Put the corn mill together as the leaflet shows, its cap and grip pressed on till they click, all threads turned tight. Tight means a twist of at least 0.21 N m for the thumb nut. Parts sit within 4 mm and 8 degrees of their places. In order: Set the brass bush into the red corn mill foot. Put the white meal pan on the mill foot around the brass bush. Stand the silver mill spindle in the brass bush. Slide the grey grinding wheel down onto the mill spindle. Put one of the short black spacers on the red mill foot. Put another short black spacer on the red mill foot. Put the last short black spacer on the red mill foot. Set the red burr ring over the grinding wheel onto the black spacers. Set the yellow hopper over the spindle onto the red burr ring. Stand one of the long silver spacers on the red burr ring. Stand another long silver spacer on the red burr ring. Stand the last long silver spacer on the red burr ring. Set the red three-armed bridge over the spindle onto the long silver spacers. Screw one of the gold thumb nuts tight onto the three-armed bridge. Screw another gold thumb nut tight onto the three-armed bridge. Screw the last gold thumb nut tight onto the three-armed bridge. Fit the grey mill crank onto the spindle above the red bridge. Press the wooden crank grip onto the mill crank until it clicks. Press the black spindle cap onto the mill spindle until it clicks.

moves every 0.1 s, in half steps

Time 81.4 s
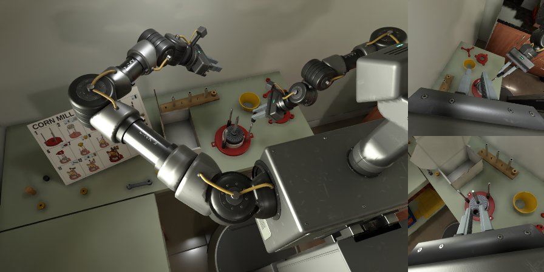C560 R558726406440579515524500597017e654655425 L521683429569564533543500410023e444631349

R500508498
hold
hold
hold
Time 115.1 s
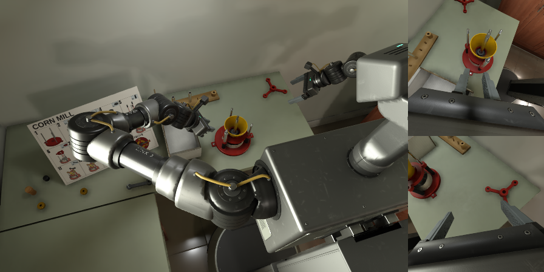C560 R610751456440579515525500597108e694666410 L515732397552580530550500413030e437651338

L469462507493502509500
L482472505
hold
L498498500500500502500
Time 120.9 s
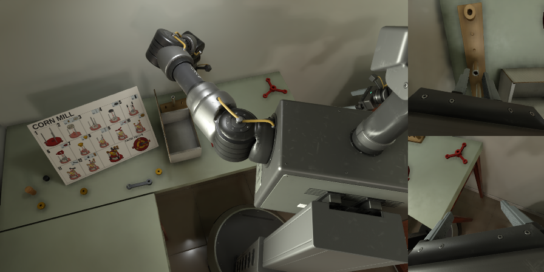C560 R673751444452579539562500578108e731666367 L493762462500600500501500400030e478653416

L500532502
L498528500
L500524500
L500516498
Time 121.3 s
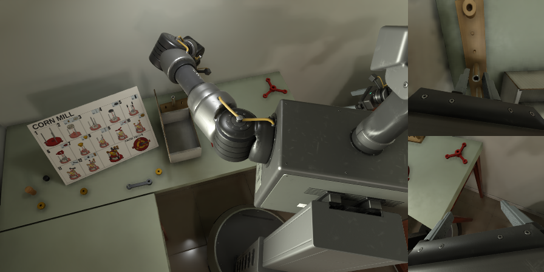C560 R673751444452579538562500578108e731666367 L493768462500600500501500400030e480657416

hold
hold
L500500500500500500477
hold
hold
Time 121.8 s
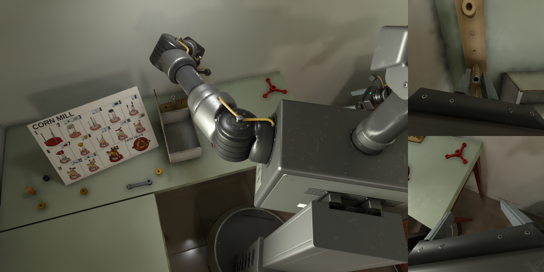C560 R673751444452579538562500578108e731666367 L493768462500600500501500400017e480658416

hold
hold
hold
L500482500
L500464500
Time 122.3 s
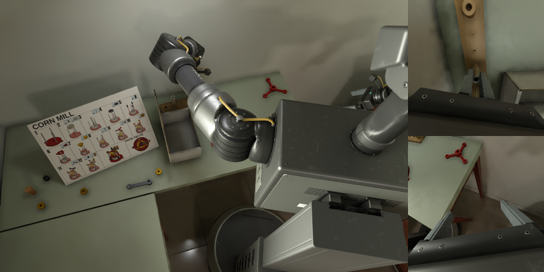C560 R673751444452579538562500578108e731666367 L493766462500600500501500400015e480657416

L500444500
L504440497
L519438493
L538446486498502500500
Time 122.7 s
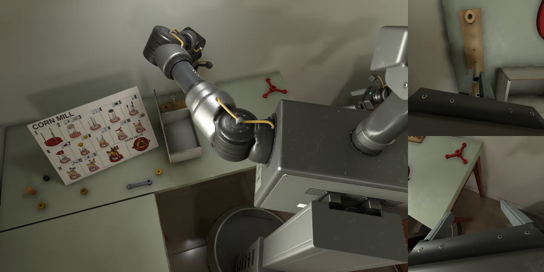C560 R673751444452579539562500578108e731666367 L495755462500600501501501400015e476650415

L556454480498504500500e503464504
L569460475498506500500e511466508
L584464469500508500500
L596468463500508500500
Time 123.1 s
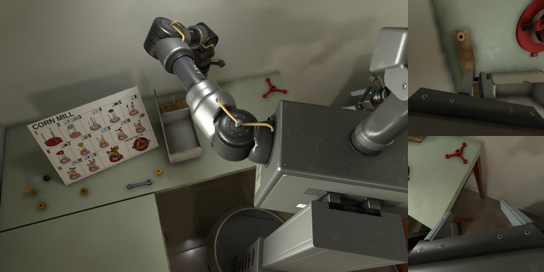C560 R673751444452579538562500578108e731666367 L509748457500600500497500400015e478643416

L601466459500510498500
L600468455498510498500
L596466449500508500500
L593466444500508500500
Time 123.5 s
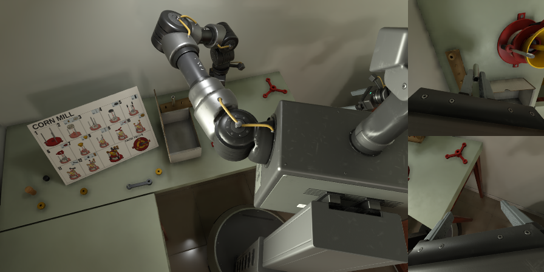C560 R673751444452579538562500578108e731666367 L525742449500600500492500400015e483640419

L587466434500510500500
L580466427498510500500
L571466423498510500500e541476516
L568466417500508498500e539472514
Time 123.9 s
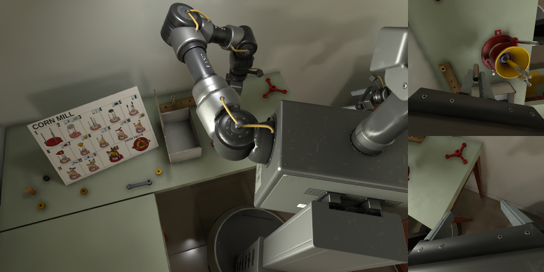C560 R673751444452579538562500578108e731666367 L541736435500600500485500401015e490636422

L562466412500508498500e545476514
L559466406500508500500
L555462407498510500500
L551460411498508500500
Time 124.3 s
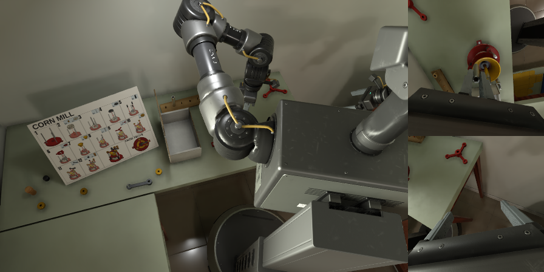C560 R673751444452579538562500578108e731666367 L554728416500600500479500402015e499631425

L540458429498506500500
L530462447500504500500
L519486463500504500500
L513512476
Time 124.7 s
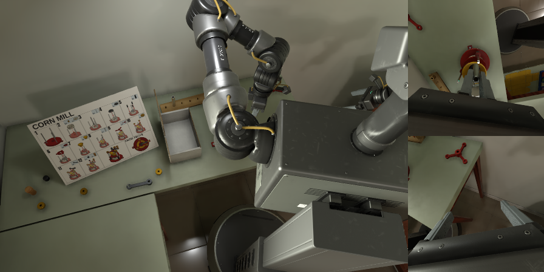C560 R673751444452579539562500578108e731666367 L559723406500600501476501403015e509626427

L506520487
hold
hold
hold
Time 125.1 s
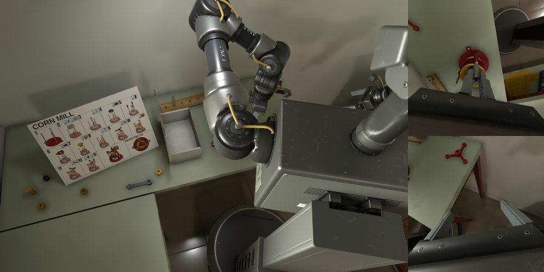C560 R673751444452579538562500578108e731666367 L560725405500600500476500403015e511629427

hold
hold
hold
L498510500
L498518500
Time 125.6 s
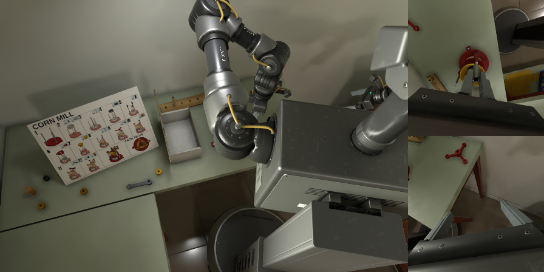C560 R673751444452579538562500578108e731666367 L560725405500600500476500403015e511629427

L498522498
L498520500
L500524500
L500528500
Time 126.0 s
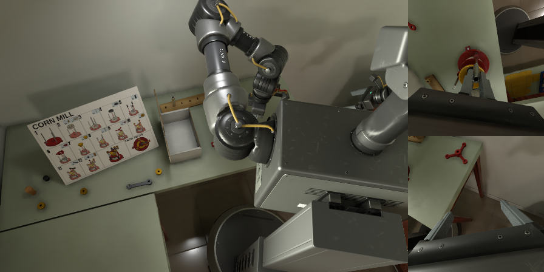C560 R673751444452579538562500578108e731666367 L559729405500600500476500403015e511633428

L500534500e503524504
L500538500
L500540500
L500540500
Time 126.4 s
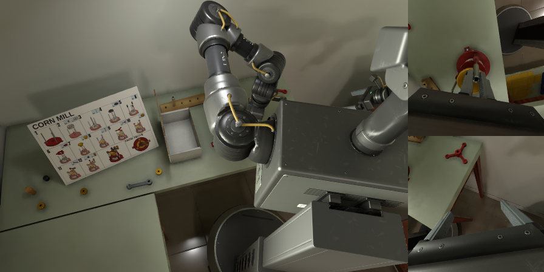C560 R673751444452579539562500578108e731666367 L559737405500600500476500403015e512639429

L500548500
L500558500
L500560500
L500554500
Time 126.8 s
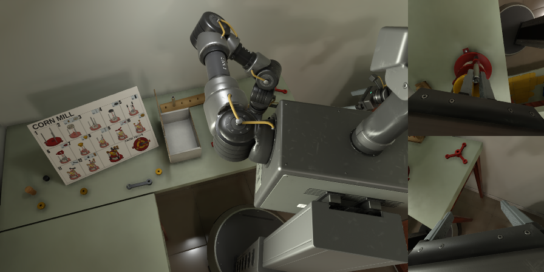C560 R673751444452579539562500578108e731666367 L559745405500600500476500403015e512649429

L500534500
hold
hold
L500500500500500500510
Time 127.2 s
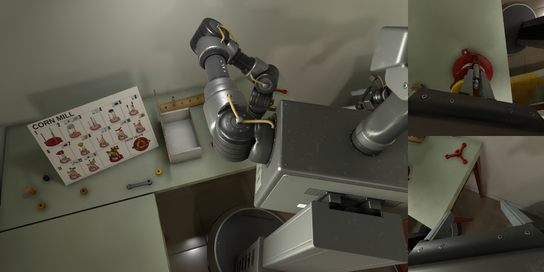C560 R673751444452579539562500578108e731666367 L559751405500600500476500403015e512652428

L500494500500500500508
L498466502
L495434505
Re500498500 L483412511500496500500e475418498
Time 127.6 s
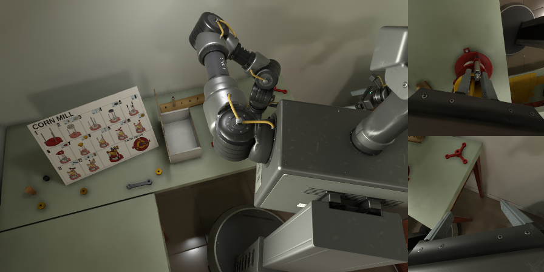C560 R673751444452579538562500578108e731666367 L559743406500600500476500403023e511648428

L470410515498494500500e456414490
L455414523500492500500e437420481
L444422531500490500500e423428473
L429434541500488500500
